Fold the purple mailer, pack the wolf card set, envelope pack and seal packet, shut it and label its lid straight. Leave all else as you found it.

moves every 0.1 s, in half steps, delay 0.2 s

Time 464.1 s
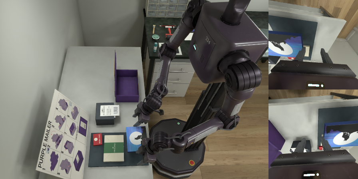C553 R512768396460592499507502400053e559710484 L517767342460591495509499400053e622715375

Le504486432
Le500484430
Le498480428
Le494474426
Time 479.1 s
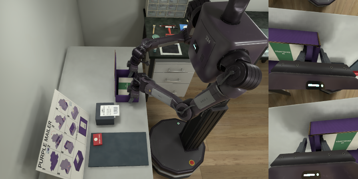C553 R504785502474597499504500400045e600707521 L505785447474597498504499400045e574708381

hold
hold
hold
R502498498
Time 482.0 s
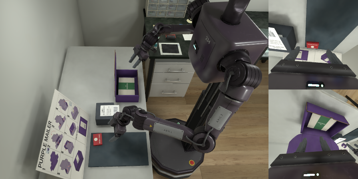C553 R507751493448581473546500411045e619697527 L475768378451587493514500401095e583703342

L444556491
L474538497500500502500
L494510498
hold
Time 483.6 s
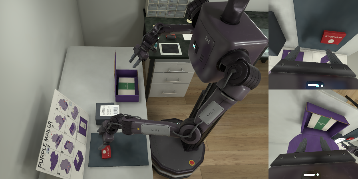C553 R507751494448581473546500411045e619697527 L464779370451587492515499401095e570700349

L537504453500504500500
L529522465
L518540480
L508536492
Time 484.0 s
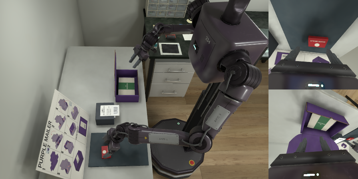C553 R507750493448581473546500411045e619697527 L472780360451587494513500401095e578700340

L502520498
L502508500
hold
hold
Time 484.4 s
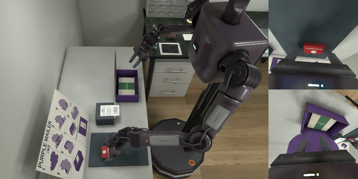C553 R507751493448581473545500411045e619697527 L473787358451587494513500401095e579701341

L502498498500500500467
hold
hold
hold
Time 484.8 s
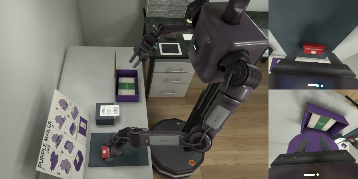C553 R507751493448581473546500411045e619697527 L473787358451587494513500401095e579701341

hold
hold
hold
hold
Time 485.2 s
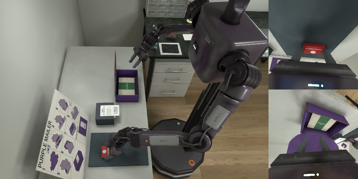C553 R507751493448581473545500411045e619697527 L473787358451587494513500401069e579701341

L504492500
L508454502
L516416502
L544414505e543488457
L574432510500502500500
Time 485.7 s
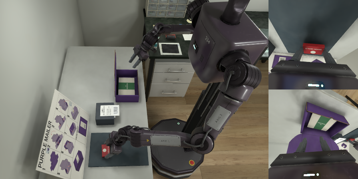C553 R507751493448581473546500411045e619697527 L474780358450587494513500401069e580700339

L594452514
L602464516500502500500
L604468517500504500500
L596472516
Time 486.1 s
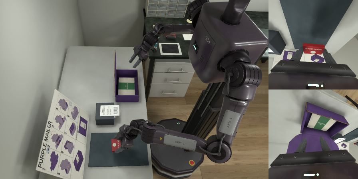C553 R507751493448581473546500411045e619697527 L490767360450587494512500401069e594698330

L562484510
L522494503
hold
hold
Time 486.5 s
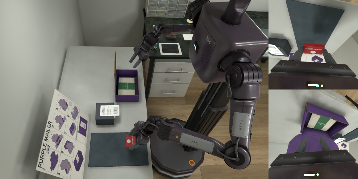C553 R507750493448581473546500411045e619697527 L506762363450586495510500401069e607693322

hold
hold
L506498500
L506496500
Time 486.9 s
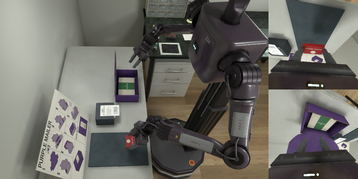C553 R507751493448581473546500411045e618697527 L506762363450587495510500401069e607693323

hold
hold
hold
B499497499
B496488494
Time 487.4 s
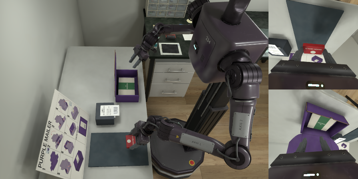C553 R507751493448581473545500411045e618697527 L506762363450587495510500401069e608693322

B492475488
B488462483
B484453480
B482448477
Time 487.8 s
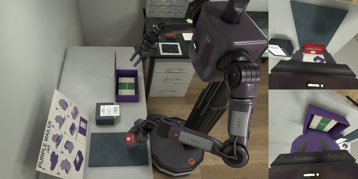C553 R509750499447581475544501410045e621697532 L506762369450587496508501400069e606693328

L502498502 B482448476
B483451477
B486457480
B489467485
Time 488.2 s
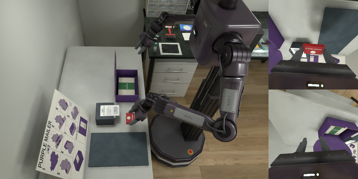C553 R518751532446581478538500407045e632697554 L506761402450587499502499400069e603693351

B493479490
hold
hold
hold
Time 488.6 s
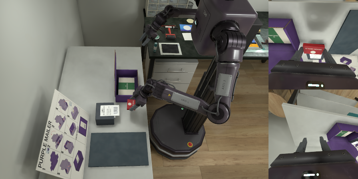C553 R525751552444581480533499406045e639697569 L507761423450587501497499400069e601693368

hold
hold
hold
hold
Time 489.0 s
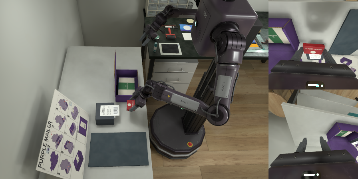C553 R524750550445581481533500406045e639697569 L506762421450587502497500400069e601693368

hold
hold
hold
R475470457497480505490 L493500544500498500500
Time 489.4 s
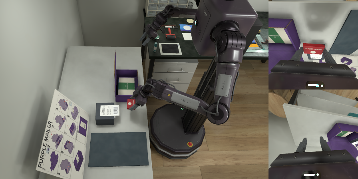C553 R525751551444581480533500406045e640697569 L506762422450587501497500400069e601693368

R447442419493462507500 L486500591500496500500
R435434409493456507500 L481502610500496500500
R436436407493454509500 L481502608500496500500
R440432404493454509500 L485502606500494500500
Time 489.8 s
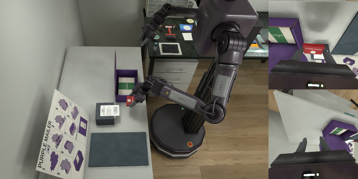C553 R519744542445579471546499411040e631699573 L505762431450587501498500400069e598698374

R442432402493452509500e363492530 L486504602
R438434407493448509500e349480518 L489520593500496502500
R436442417495444507500e345480493 L489540581
R435454434497440507500e348472474 L493564556
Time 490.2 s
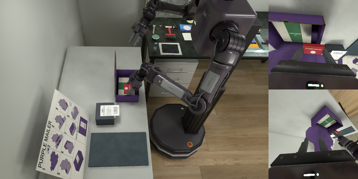C553 R505730521454573450574499432035e603701580 L500763455450587499502500400069e587705388

R437466449499438506500e355454471 L499580531
R443478450499440504500e364434473 L502566512
R447492446501444504500e371416468 L504536501
R458516438501456506500e395422462 L506518497
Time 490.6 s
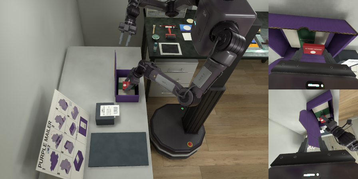C553 R490721507478570433596502471035e571694577 L498777468450587498503499400069e577705399

R476550425501476504500e433450462 L506514497
R493560430502492502500e465478469 L504510499
R500532464e485494484
R501508492
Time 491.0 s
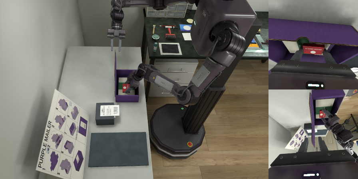C553 R480726493500570429600504504035e549679570 L498782469450586498503500400069e576705400

hold
hold
hold
R502498498500500500465
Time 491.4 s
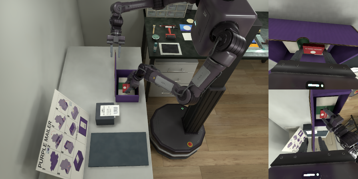C553 R480730489499571429600505504035e548678568 L498782469449586498503500400069e576706400

hold
hold
hold
hold
hold
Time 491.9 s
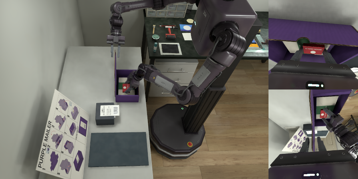C553 R480730488499571429600505504020e548678568 L498782469449586498503500400069e576706400

hold
hold
R502500500498500502500
R504500501498500514500
R507502503499500531500
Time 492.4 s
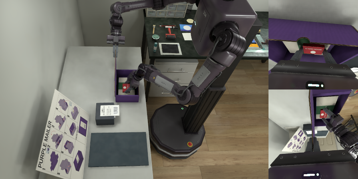C553 R480730488499571429600505504002e548678568 L498782469449586498503500400069e576706400

R509504503497500545500
R511506502497500555500
R511508502496500563500
R511508502495500570500
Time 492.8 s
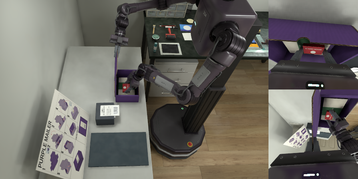C553 R481730488482568429595530504002e556682575 L498782469449586498503500400069e576706400

R511510502495500570500
R508510501495498570500
R506512499495498570500
R506512499497498569500
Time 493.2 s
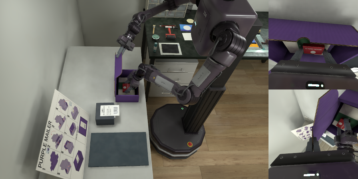C553 R484732489451549428569573503002e574688585 L498782469449586498503500400069e576706401

R506512499497500567500 L505510495
R504512499496500565500
R502510500497500557500
R500508500498500549500
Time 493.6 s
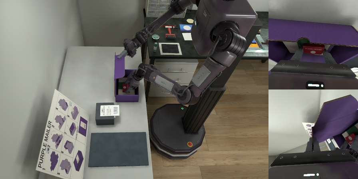C553 R485734489434517427524597501002e586694585 L498782469449586498503500400069e576706401

R500506500500500538500
R500502500500500524500
R500496500501502492500
R500490498502502459500
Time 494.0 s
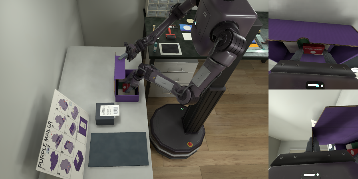C553 R485736489433494426491600500002e588700578 L498782469449586499503500400069e576706401

R498486498501500441500
R498486498501500433500
R498486498501500433500 L505506495
R498488498503500441534 L505502495500500498518
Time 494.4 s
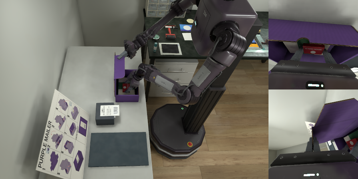C553 R485734489434517427525597501002e587696583 L498782469449586498503500400069e576706401

R500494500502500463500 L505500495
R504498499500500488500
L503500495
hold
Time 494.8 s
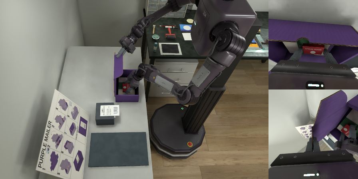C553 R484732489445541427558581502003e581690586 L498782469450586498503500400081e576706400

hold
R502496500500500500500 L502496498
R507492507500500490500 L502474498500498500500
R513482516501500480508 L502450498
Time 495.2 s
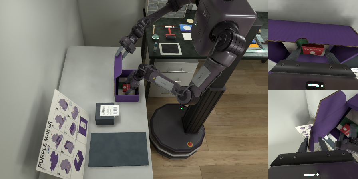C553 R484733489445541427558582502036e581690587 L498782469450587498503500400087e577706400

R523472531501498482500 L502438500e500496490
R532468546500500488500 L505436495500500502460
R527476552499502484500 L520432472501516506460
R516488550498504476500 L538432445502536512460
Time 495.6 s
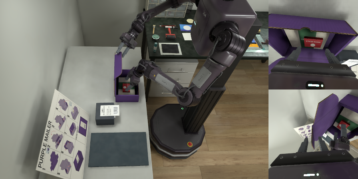C553 R487728495450547427567574503043e581686590 L498772469450586498504500400087e577705398

R502498538498506472500 L531446418503546516500
R492512528497506470500 L515464402504550514500e542428384
R486518525497506468500 L504476396504552512465
R484522525497506468500 L498480397506552509500
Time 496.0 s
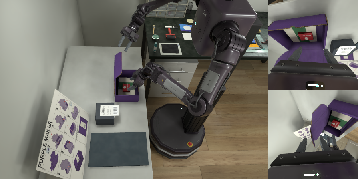C553 R490727505457555428579561499044e583679596 L504759456444581513477500403071e586699380

R486522527497506468500 L493478408505552507500
R488520526497506468500 L485474421506552509500
R488518524497508468500 L471468446507552507500
R486518525497508468500 L456464469507552505500
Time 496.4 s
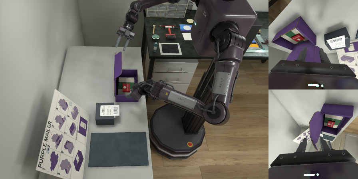C553 R486732511468562428592539493044e577679593 L503754435448577538441500419044e593680360

R486520525497506468500 L445460485509552503500
R486520525497506468500 L444460493509552503500
R486518525497506468500 L444458495509550503500
R487516522497506470500 L448458494507548503500
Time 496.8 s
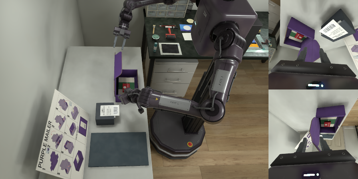C553 R482736516480567428598516487044e569680588 L493746428465572560414501448044e586675359

R494510515499504482500 L469470495504532501500
R501502506501502494500
hold
L508496501
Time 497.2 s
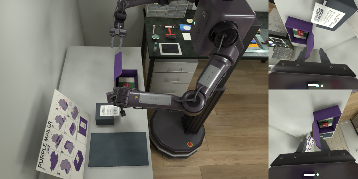C553 R479740520489568427599498483044e560678583 L483739427483569571403502475044e568672367

hold
hold
L498502502
R502500502 L496502503
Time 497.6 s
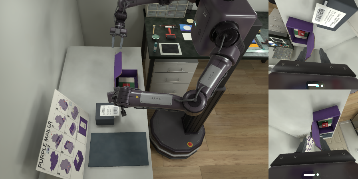C553 R480739520489568428599498483044e560678583 L484739427483569571403502475044e568672367

R504500501
hold
hold
hold
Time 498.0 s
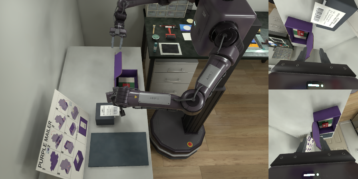C553 R480740520489568428599498483044e560678583 L483739427483569571403502475044e567672367

R499526472500496498500 L505516519502506498500
R499552443500494498500 L506534539502510498500
R497562432 L499542547
R496556440502498500500 L495540545
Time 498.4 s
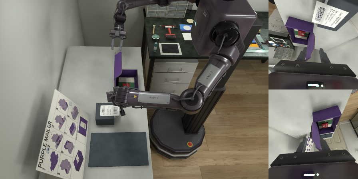C553 R480743516491568427599497485044e558679581 L484742430486568572403503478044e566673369

R500534464 L497540545
R504508487500500500460 L498536541500500500460
R506498501500500500460 L500520526500500500460
R504496501500500500460 L502504510498500500460
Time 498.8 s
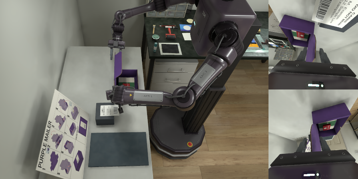C553 R478753505493569428599496487044e554683572 L482751440487568572402504479044e562677375

hold
R502498500500500502460 L504498497500500500470
R502498500500500502472
R504498499
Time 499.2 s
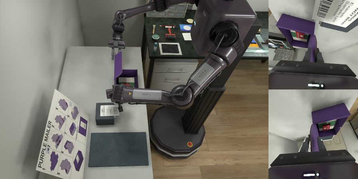C553 R479753506493569428599496487021e554683571 L482753442487569571402503479009e560679378

hold
R504498499500504500500 L504500501500496500500
R510500500500518500500 L511500502500482500500
R518500499502534500500 L517500503498464500500
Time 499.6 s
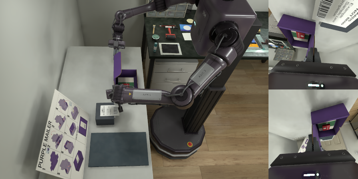C553 R479753506492569428599497486002e554683572 L482753442487569572402503479003e560679378

R522500497502550500500 L521500505498450500500e573524460
R519500495502560500500 L519500507498440500500
R515500492502566500500e574528520 L516500510498434498500
R511500490502568500500 L512500512498432498500
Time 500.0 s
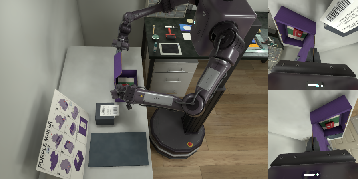C553 R481753505472569434591497458002e567689579 L484753442467569564413502452003e572683371

R510500488502568500500 L508500513498432500500
R508500489502568500500 L506500513498432500500
R506500487502568500500 L506498515498432500500
R506498487502568500500 L505498515500434500500
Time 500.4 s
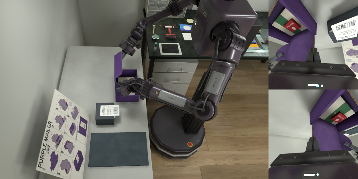C553 R484753503443570458558499419002e582695582 L486753444439570537448501414003e585688368

R506500487502562500500 L504500514500438500500e484538549
R504500487500554500500e466518455 L504500512498444500500e465526548
R503500491500544500500e455506463 L502500510498456500500e461516545
R503500493500534502500e456500469 L504500510500468502500e461504535
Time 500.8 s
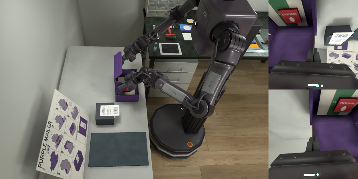C553 R485753501430570491512500401002e586703572 L487753447429571503495500400003e586697377

R512504496500518512500 L511504506500482512500e459486511
R520510499500506524500 L519508505500494524500
R528512500499500533500 L527514502499498533500
R530516499500500536500 L529516501500500536500
